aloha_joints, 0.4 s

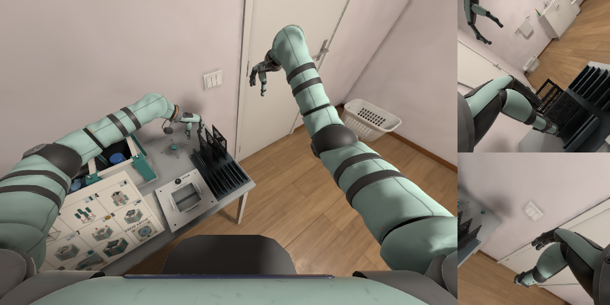R joints 67 15 -10 62 62 -103 32, 643 -103 376, 0 -1 -100, 92 40 0, 64, tips 13 1 104, 18 77 106, 4 78 105. L joints 56 45 -54 78 107 -59 -17, 551 138 227, 5 -10 -99, -46 88 -11, 36, tips 18 5 105, 17 -44 105, 4 -43 105. Torso joints 387. Base. Head 0 52. Camera 72 10 707, 61 -1 -79, 0 -100 1
[0.983, 0.788, -0.940, 1.356, 1.865, -1.024, -0.291, 0.44, 0.018, 0.005, 0.105, 0.017, -0.044, 0.105, 0.004, -0.043, 0.105, 1.175, 0.270, -0.173, 1.079, 1.085, -1.794, 0.560, 0.79, 0.013, 0.001, 0.104, 0.018, 0.077, 0.106, 0.004, 0.078, 0.105, 0.387, 0.000, 0.000, 0.000, 0.000, 0.899]

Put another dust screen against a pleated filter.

[0.967, 0.814, -0.933, 1.390, 1.866, -1.017, -0.290, 0.44, 0.017, 0.005, 0.105, 0.017, -0.044, 0.105, 0.004, -0.042, 0.105, 1.170, 0.261, -0.179, 1.114, 1.085, -1.822, 0.594, 0.80, 0.013, 0.001, 0.105, 0.018, 0.078, 0.106, 0.004, 0.078, 0.105, 0.386, 0.052, -0.076, 0.006, -0.001, 0.897]
